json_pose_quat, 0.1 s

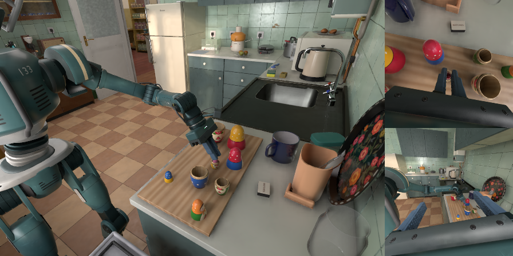R 328 -82 383, 18 98 -7, 95 -16 26, 110. L 581 333 70, 54 1 -84, -3 -100 -3, 12. Camera 821 -163 514, -47 71 -52, 85 53 -4
{"right": {"position": [0.328, -0.082, 0.383], "rotation": [0.364, -0.497, -0.537, -0.576], "gripper": 0.110}, "left": {"position": [0.581, 0.333, 0.070], "rotation": [0.009, -0.959, 0.018, -0.282], "gripper": 0.012}}

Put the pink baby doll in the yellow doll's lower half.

{"left": {"position": [0.581, 0.333, 0.059], "gripper": 0.009}}
